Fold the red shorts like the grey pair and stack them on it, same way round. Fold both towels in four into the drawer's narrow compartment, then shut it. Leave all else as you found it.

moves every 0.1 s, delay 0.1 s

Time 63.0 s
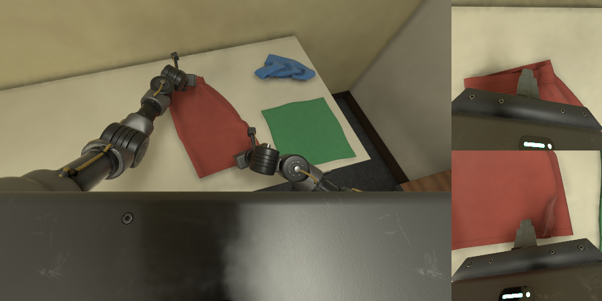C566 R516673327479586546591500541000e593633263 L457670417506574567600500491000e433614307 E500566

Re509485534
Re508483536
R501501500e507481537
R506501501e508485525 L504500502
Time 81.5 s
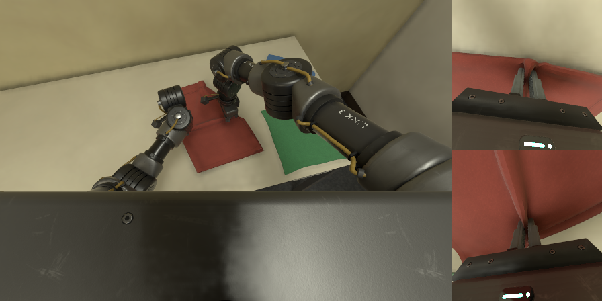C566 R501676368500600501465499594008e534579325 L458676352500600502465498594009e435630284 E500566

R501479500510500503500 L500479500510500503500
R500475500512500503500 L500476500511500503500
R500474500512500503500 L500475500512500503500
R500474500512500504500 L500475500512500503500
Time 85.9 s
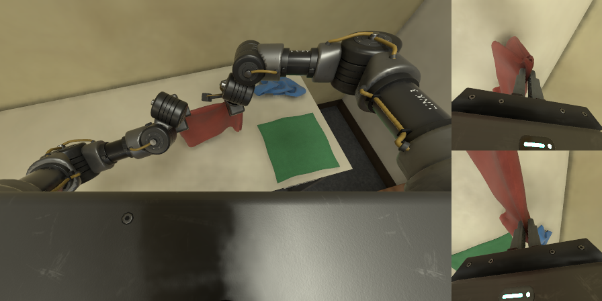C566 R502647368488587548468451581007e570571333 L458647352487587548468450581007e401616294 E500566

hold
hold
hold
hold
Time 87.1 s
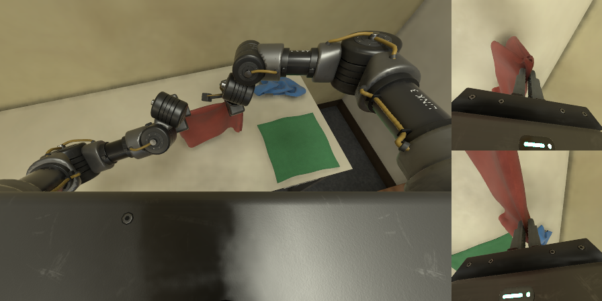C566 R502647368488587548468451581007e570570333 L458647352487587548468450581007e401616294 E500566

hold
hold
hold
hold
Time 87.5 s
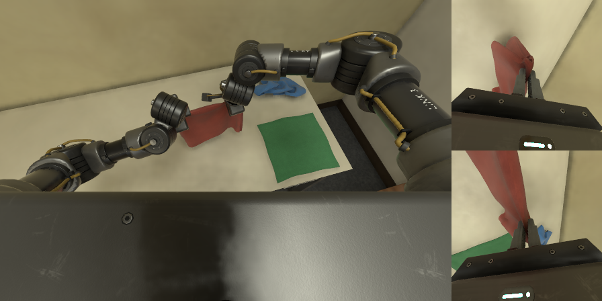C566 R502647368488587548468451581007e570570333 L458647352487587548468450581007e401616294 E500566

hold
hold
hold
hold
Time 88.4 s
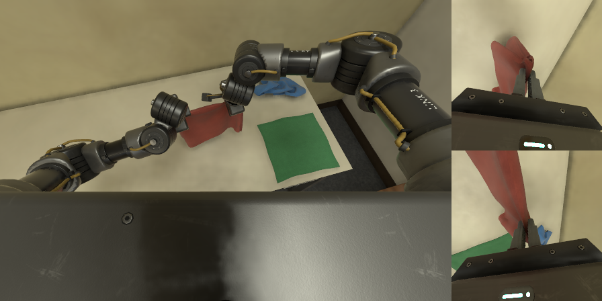C566 R502647368488587548468451581007e570570333 L458647352487587548468450581007e401616294 E500566

B478500497
B467500495
B457500494
B448500492
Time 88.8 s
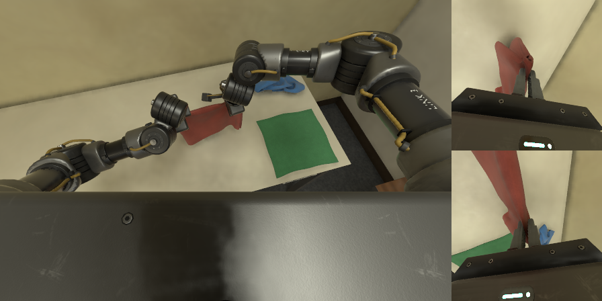C566 R502648367488587548468451581007e570570332 L458648351487587548468451581007e401616292 E500566

R500498497 B441501491
B434501490
B430501490
B429501491
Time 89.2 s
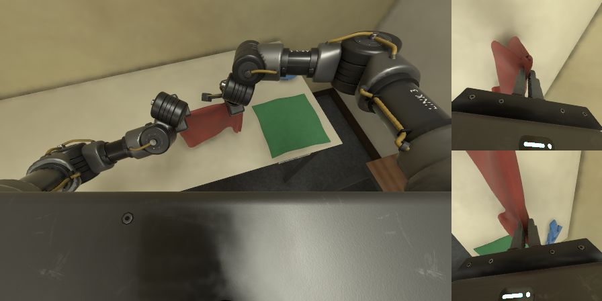C566 R502647368488587548468451581007e570570333 L458647352487587548468451581007e401616293 E500566

B429501490
B430501491
B435500492
B441500492
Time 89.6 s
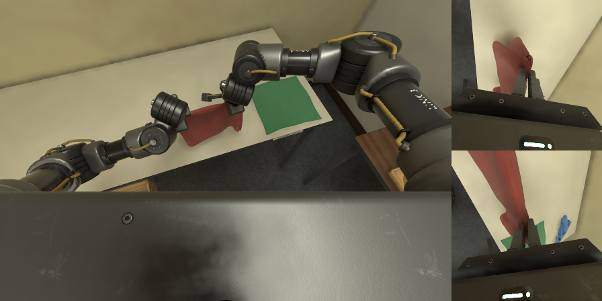C566 R502647368488587548468450581007e570571334 L458647352487587548468450581007e401616295 E500566

B448500492
B457500493
B467500495
B478500497
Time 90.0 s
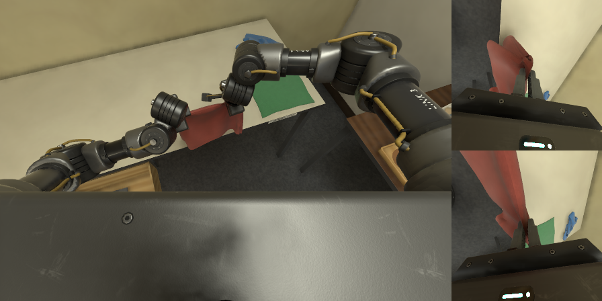C566 R502647368488587548468450581007e570571334 L458647352487587548468450581007e401616295 E500566

B489500498
B497500503
B500500511
B499500521
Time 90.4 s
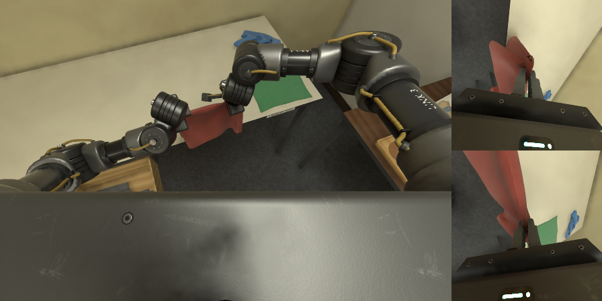C566 R502647368488587548468450581007e570571334 L458647352487587549468450581007e401616295 E500566

R499499499 B498500530
L498498497 B497500540
R498498498 L498499497 B496500549
R498499499 B495500557
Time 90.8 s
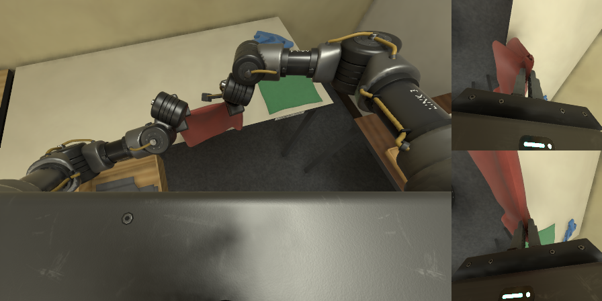C566 R501647368488587548468451581007e570571333 L457647352487587548468450581007e401616294 E500566

L499500500 B495500563
B495500570
L499499499 B494500575
R499499499500499500500 B493500580
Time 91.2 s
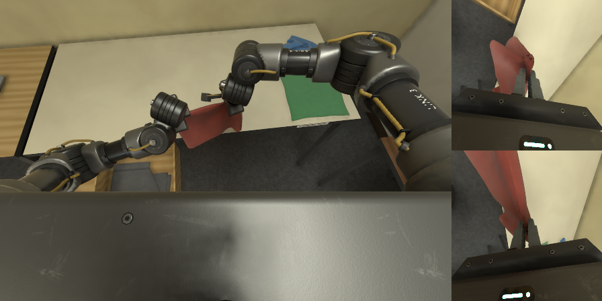C566 R501647368488587548468451581007e570571333 L457647352487587548468450581007e400616293 E500566

B493500583
B494499586
B494499587
L500499500 B493499589
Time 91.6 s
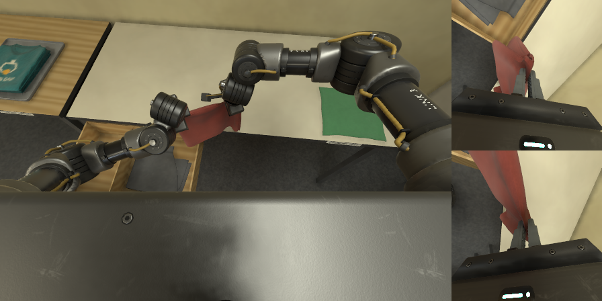C566 R501647368487587548468451581007e570571333 L457647352487587548468450581007e401616294 E500566

B493499586
B493499586
B493499582
B494500578
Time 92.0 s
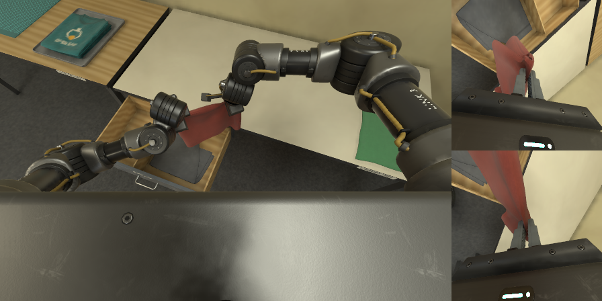C566 R501647368487587548468451581007e570571333 L457647352487587548468450581007e401616293 E500566

B494500573
B495500566
B495500560
B496500552
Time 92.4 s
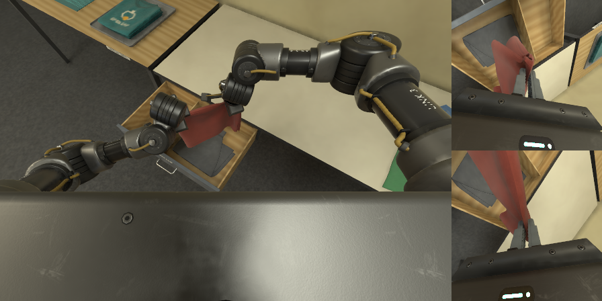C566 R501647368487587548468451581007e570570333 L457647352487587548468450581007e401616293 E500566

L501500500 B496500544
R502499500 B497500536
L502499500 B498500526
B499500516
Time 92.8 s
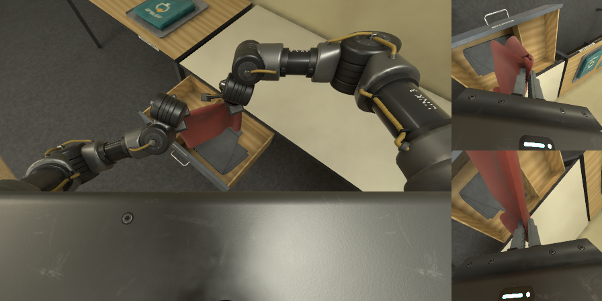C566 R501647368487587548468451581007e570571333 L457647352487587548468450581007e401616294 E500566

R503500500500501500500 L502499500
hold
hold
hold
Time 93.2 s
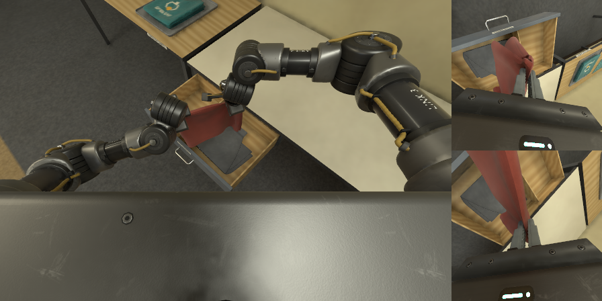C566 R502647368488587548468451581007e570571333 L458647352487587548468450581007e401616294 E500566

hold
hold
hold
hold
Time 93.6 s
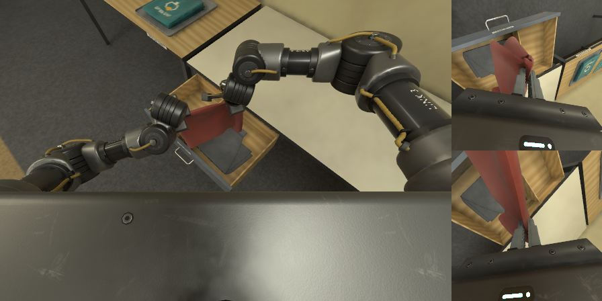C566 R502647368488587548468451581007e570571333 L458647352487587548468450581007e401616294 E500566

hold
hold
hold
hold
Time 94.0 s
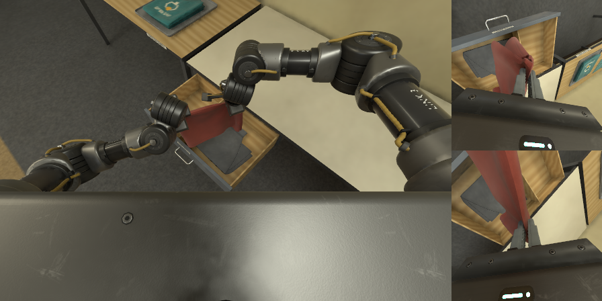C566 R502647368488587548469451581007e570571333 L457647352487587548468450581007e401616294 E500566

hold
hold
hold
hold
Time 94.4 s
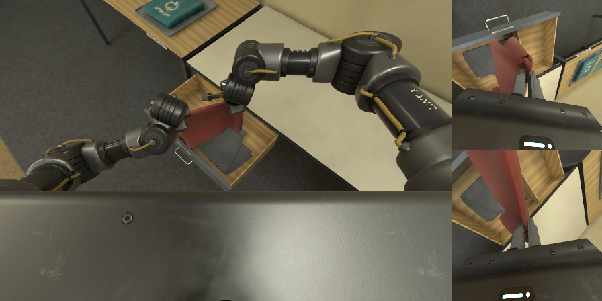C566 R502647368488587548469451581007e570571333 L457647352487587548468450581007e401616294 E500566

hold
hold
hold
hold
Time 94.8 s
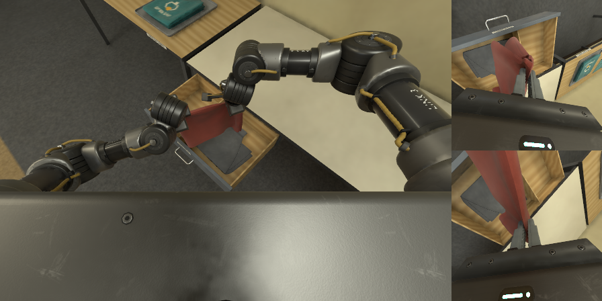C566 R502647368488587548469451581007e570571333 L457647352487587548468450581007e401616294 E500566

Le503508490
Le506515482
Le509519477
Le510517478
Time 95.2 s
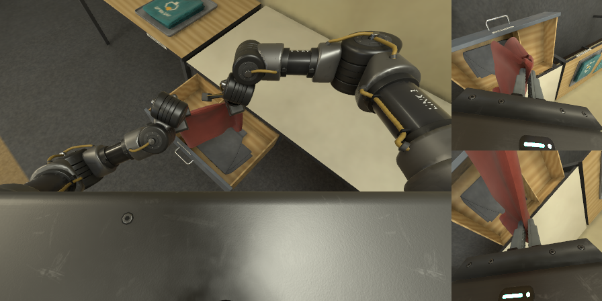C566 R502647368488587548469451581007e570570333 L458647352487587548468451581007e402619290 E500566

Le512516478
Le514516479
Le516515481
Le517514482
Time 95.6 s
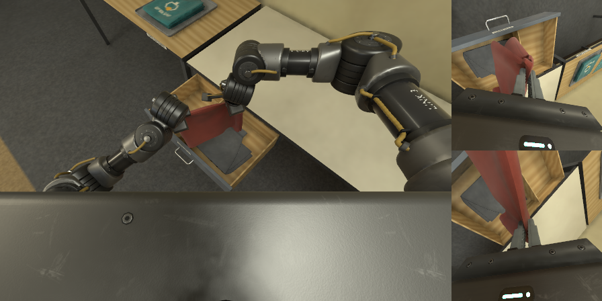C566 R502647368488587548469451581007e570571333 L458647352487587548468451581007e407626282 E500566

Le519513483
L500499500e521512485
R503499500500502500500 L502499503500502500500e518508491
R506499501500504501500 L504499507500504501500e513503499
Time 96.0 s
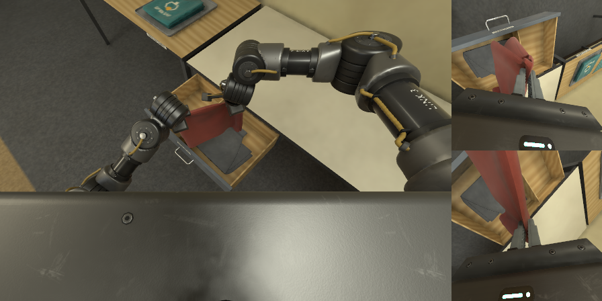C566 R502647368488587548469451581007e570570333 L458647352488587548468450581007e414631275 E500566

R508500502500505501500 L506500511500505502500
R510500502500506501500 L506500513500506502500
R510500503500507501500 L507499514500507501500
R511499502500507502500 L508499514500507501500
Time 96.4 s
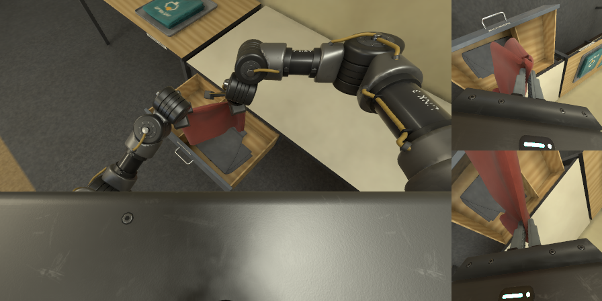C566 R505647369490587548475451583007e571571333 L460647356489587549475450583007e419632276 E500566

R511500502500508502500 L509499515500508502500
R512500502500508502500 L509499516500508502500
R512500503500509501500 L509499517500509502500
R512499503501509501500 L510499518500509501500
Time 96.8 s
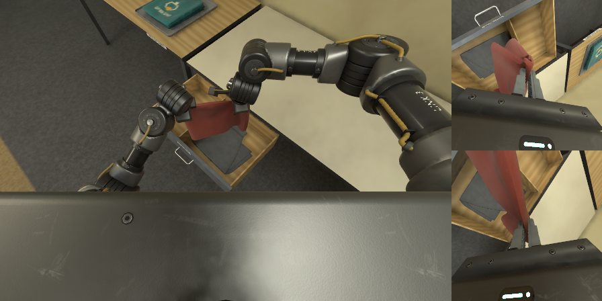C566 R509647370493587549486450586007e574572333 L463647363493587549486450586007e424631279 E500566

R512499503501510500500 L510499519501510501500
R512499503500510500500e498494502 L511499519501510500500
R512499503500510500500e495488504 L512499519501510500500
R512499503500511500500e495484505 L513499520500510500500
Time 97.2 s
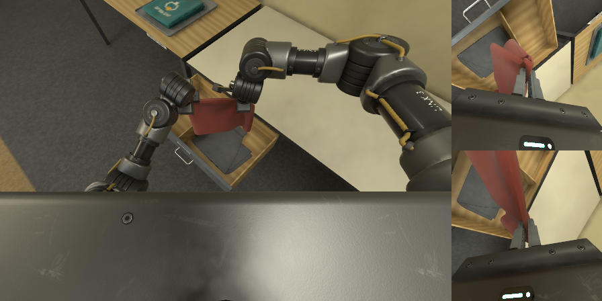C566 R514647371499587550497450587007e574572333 L467647370499587550497450587007e430631281 E500566

R513500503500511500500e494483505 L513499521500511500500
R513499504500511500500e493484504 L514499521500511500500
R512499504500511500500e492485504 L514500520500511500500
R512499503500511500500e489486503 L514498521501511500500
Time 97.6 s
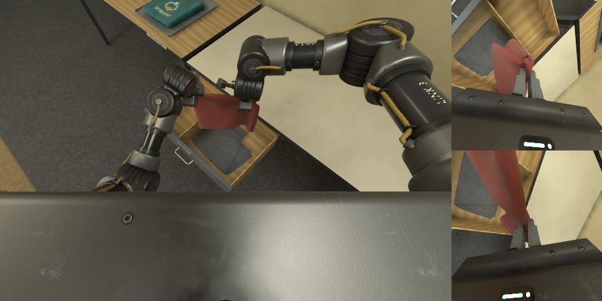C566 R519647373506587550510450586007e572566334 L473648378506587549510450586007e439629285 E500566

R511499504500511500500e489486503 L514498521501511500500
R511499504500511499500e489486503 L515499521501511500500
R511499504500512500500e488487502 L516499521500511500500
R511499503500512500500e488487502 L516499521500511500500
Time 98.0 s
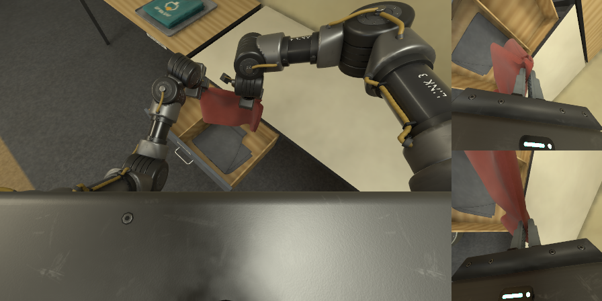C566 R523647374513587548523450584007e568560336 L478647387513587548523450584007e445625291 E500566

R510499503500511500500e489487502 L516499520500511500500
R509499504500510500500e489491501 L516499520501511500500
R509499504500511500500e493493501 L515498520501511500500
R509499503500511500500e492497500 L515499519501510500500
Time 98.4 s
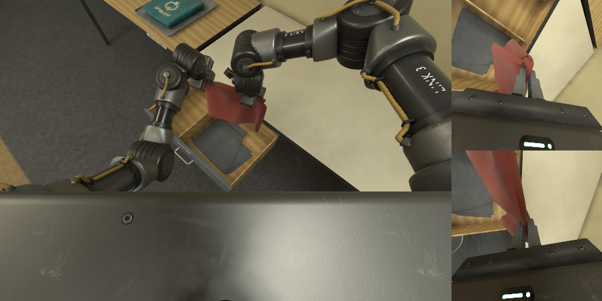C566 R527647376520587546535450579007e564555336 L484647395520587546535450579007e450619298 E500566

R508499503500510499500e490497500 L516499518500510500500
R508499504500509499500e491496500 L515499517500510500500
R507499504500509500500e491496500 L514499517500510500500
R506499504500509500500e492495500 L514499516500509500500
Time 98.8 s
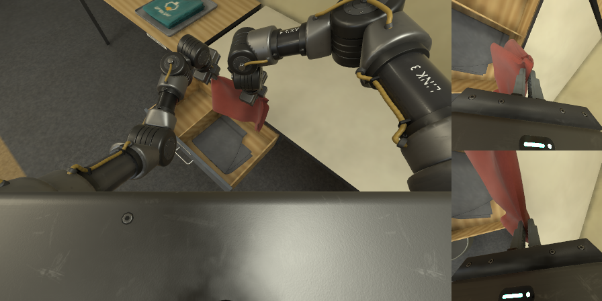C566 R530647378527587542545450574007e561554336 L490647402526587542546450574007e452612306 E500566

R506500504500509500500e492495500 L514499515501509500500
R506499504500509500500e492496499 L514498514501508500500
R505499503500508500500e492497500 L513499513500508500500
R504499503500507500500e494500499 L512498512500507500500e503474518
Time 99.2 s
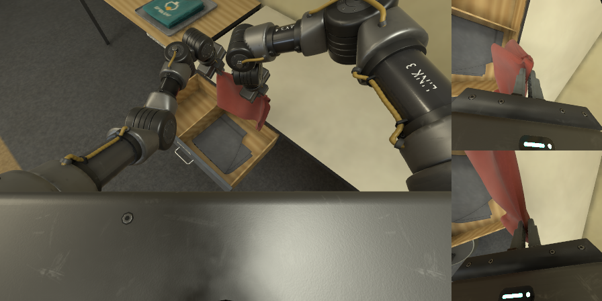C566 R533647379531587539554450568007e558553336 L496647408531587539554450568007e454604314 E500566

R505500503501507500500 L511500511500506500500
R504498503500506500500 L510497511501506500500
R503500501500504500500 L506500506
L502499502
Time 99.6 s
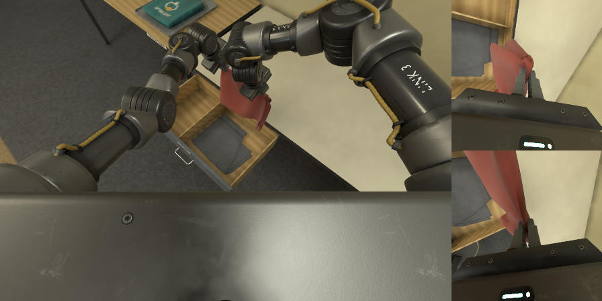C566 R534647380534587536560450563007e556553336 L500647413534587536560450563007e455593321 E500566

hold
hold
hold
hold
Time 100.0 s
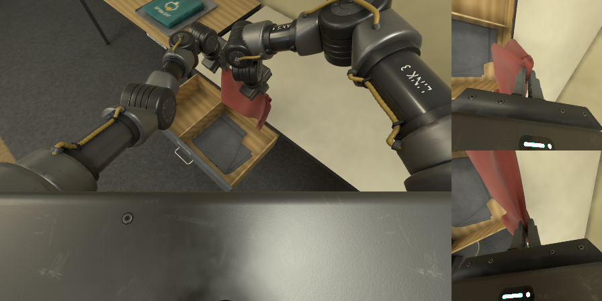C566 R534647381535587536560450562007e556553336 L501647413534587536560450563007e456591322 E500566

hold
R500502499 L500502500
R500507499e499507500 L500507500e500506501
R500514499e499515500 L500514500e500514501
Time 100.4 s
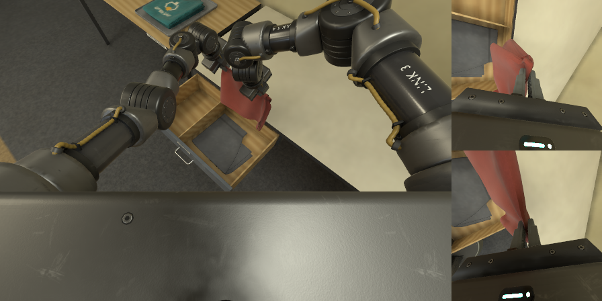C566 R534648381535587536560450562007e556553336 L500648413534587536560450563007e455591322 E500566

R500521500e499522500 L500521500e500521501
R500526500e499526500 L500526500e500521501
R500526500e499525500 L500526500e500520501
R500522499e499522500 L500522500500501500500e500521500
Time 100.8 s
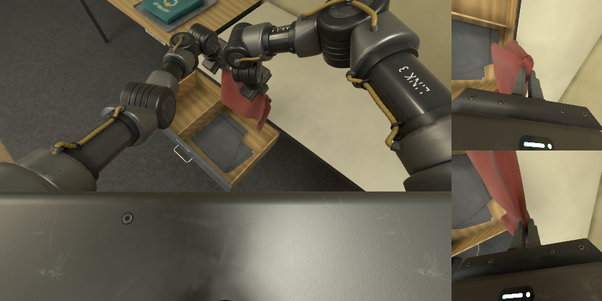C566 R534649381535587536560450563007e556553336 L501649413534587536560450563007e455590322 E500566

R500521500e499522500 L500521500e500523500
R500522499e500523500 L500521499e500525500
R500523499e500524500 L500523499e500524500
R500521500e500522500 L499521500e500523500
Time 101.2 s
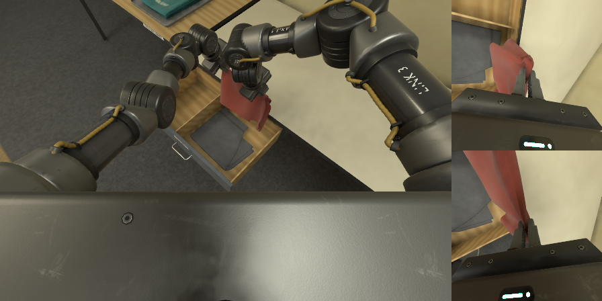C566 R534649381535587536560450563007e555553336 L501649413535587536560450562007e456589322 E500566

R500522500e499523500 L500523500e500522500
R500522499e500523500 L500522500e500523500
R500523499e500524500 L500523500e500524500
R500523499e500524500 L500522500e500525500
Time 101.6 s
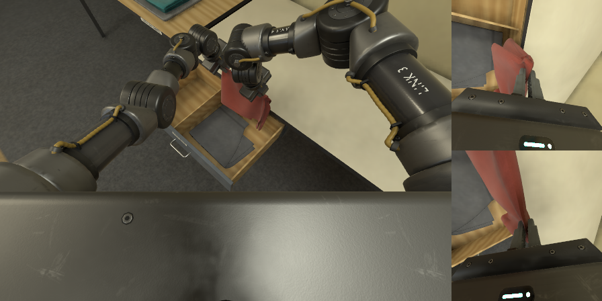C566 R534649381535587536560450563007e555553336 L501649413535587536560450562007e456589322 E500566

R500520500e500522500 L500520500e500525499
R500514500e501517501 L500515500e499523499
R500507500
hold
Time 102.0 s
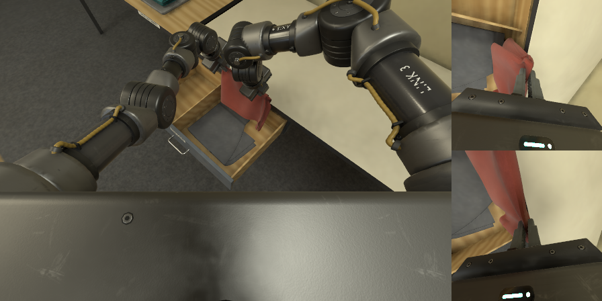C566 R534647381535587536560450563007e556553336 L501647413535587536560450562007e456590322 E500566

hold
hold
R500500499
hold
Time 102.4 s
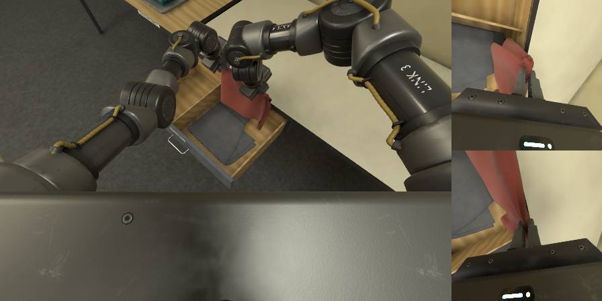C566 R534647381535587536560450562007e556553336 L501647413535587536560450562007e455591322 E500566

hold
hold
hold
hold
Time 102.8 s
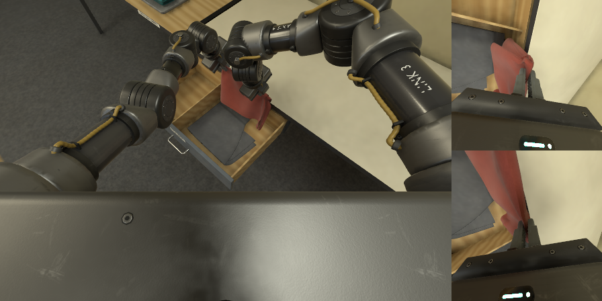C566 R534647381535587536560450563007e556553336 L501647413535587536560450562007e455591322 E500566

hold
hold
hold
hold
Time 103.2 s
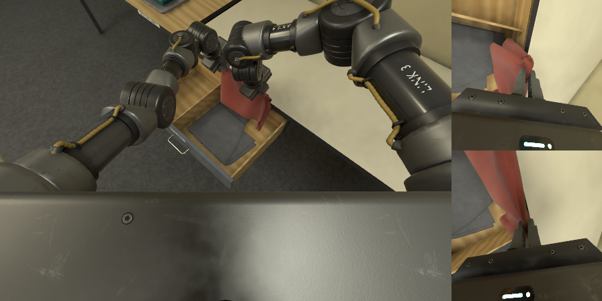C566 R534647381535587536560450563007e556553336 L501647413535587536560450562007e455591322 E500566

hold
hold
hold
hold
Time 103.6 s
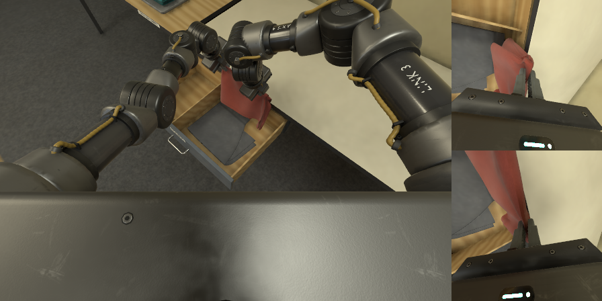C566 R534647381535587536560450563007e556553336 L501647413535587536560450562007e455591322 E500566

hold
hold
hold
hold
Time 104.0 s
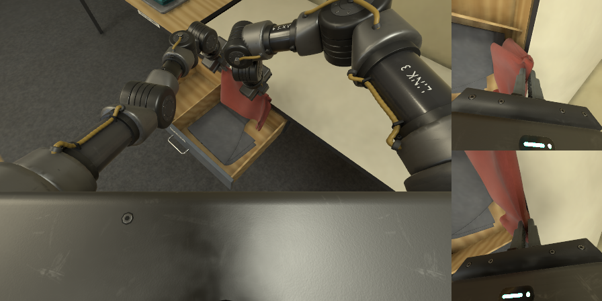C566 R534647381535587536560450563007e556553336 L501647413535587536560450562007e455591322 E500566

hold
hold
hold
R503501500499498498500 L503503500499500499500
R506503500497497497500 L507507499498500497500
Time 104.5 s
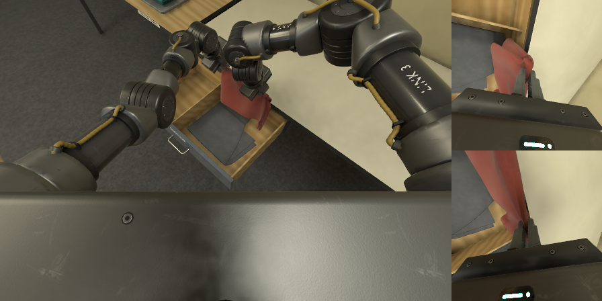C566 R534647381535587536560450563007e556553336 L501647413535587536560450562007e455591322 E500566

R508506499495495496500 L509511499497500496500
R509507499495495495500 L508512499497499496500
R507509498494494494500 L505511500497499497500e507477509
R505510497494493494500 L503513497497500497500e507481508
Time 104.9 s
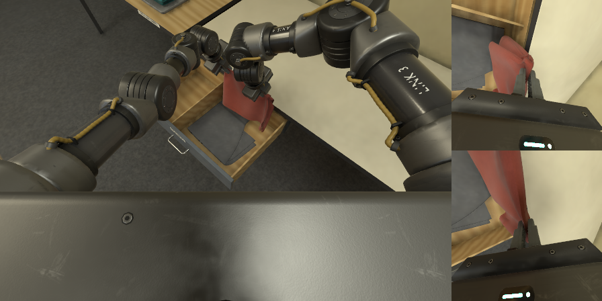C566 R537649381537587533554451568007e555554336 L503651413538586533558450564007e457585325 E500566

R503511496494494495500 L500515494e503491504
R501513496495495496500 L497517492499500499500e499509497
R497516494496496497500 L492517492499500500500e495521492
R493519491497496497500 L490518490499500499500e490522493
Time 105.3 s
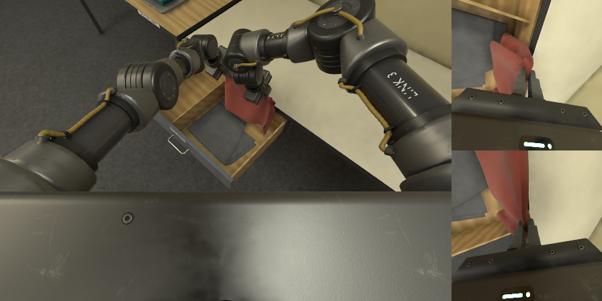C566 R538654380540587530545453576007e552558335 L504657411541586530556450566007e458581326 E500566

R490519488497496498500 L489517489499500499500e488523491
R488519487497497498500 L489516488499500499500e489523490
R489519486497498499500 L489517488498500500500e492521489
R489519487498499499500 L489516489498500501500e493515493
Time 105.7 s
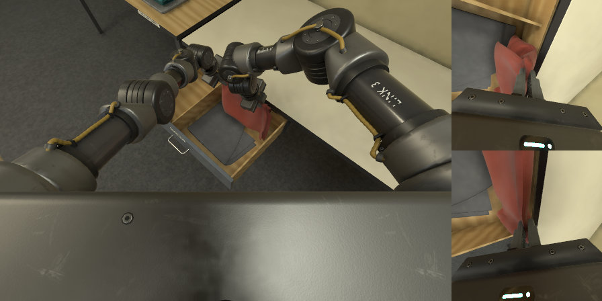C566 R535661376541587528539455580007e547563333 L500664407542586529556450567007e455590323 E500566

R489517488498499500500 L488515490498500502500e494512494
R488516489497500501500 L487514490498500502500e493512494
R487515489497501502500 L488513490498501502500e494511494
R487515489497501502500 L487513491498501502500
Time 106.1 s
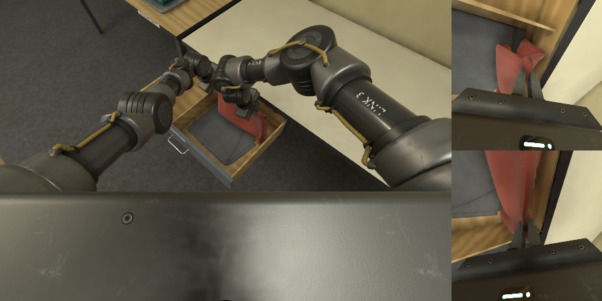C566 R530668371541588526538458582007e542569331 L496670403540588527557453568007e452596320 E500566

R487513490 L488511492498500502500
R487512490497500501500 L487511492498500502500
R488511490497501501500 L488510492
R488510491 L488509492499500501500
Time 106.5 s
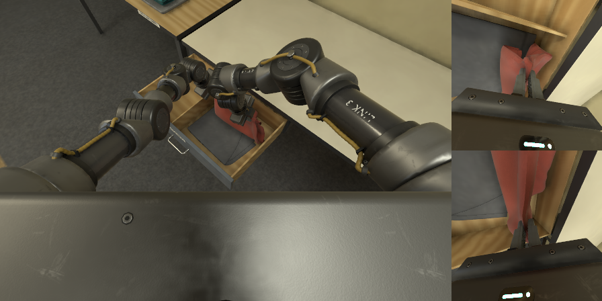C566 R525674367539589522540461583007e538573328 L491675400538589524558457569007e450600318 E500566

R489509492498501501500 L490507493498500502500
R490507493e494510494 L491505495
R494504496499500501500 L494503497
hold
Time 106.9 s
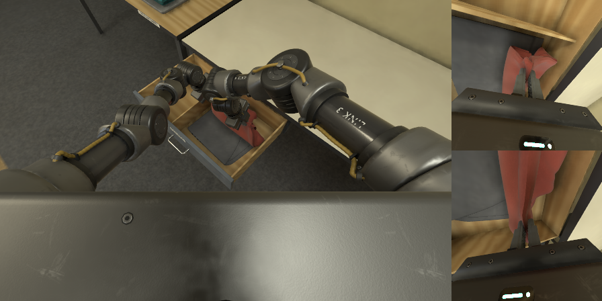C566 R521677364538590519541464584007e534577326 L487677397536591522559459570007e448603316 E500566

hold
hold
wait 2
R497500496499501501500 L496500497499500501500
R493500493499502503500 L492500493499501503500
